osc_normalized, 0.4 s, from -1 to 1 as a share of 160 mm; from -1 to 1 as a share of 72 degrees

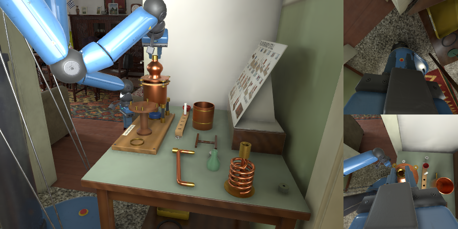R 460 156 1078, -2 72 -69, 100 2 0, 25. L 308 344 673, 0 0 -100, 50 -87 0, 27. Base. Camera 473 -802 1176, 6 93 -35, 100 -6 2

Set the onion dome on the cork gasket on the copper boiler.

[0.002, 0.004, -0.069, 0.000, 0.000, 0.000, 1.00, 0.000, 0.000, 0.000, 0.000, 0.000, 0.000, 0.42, 0.000, 0.000, 0.000]
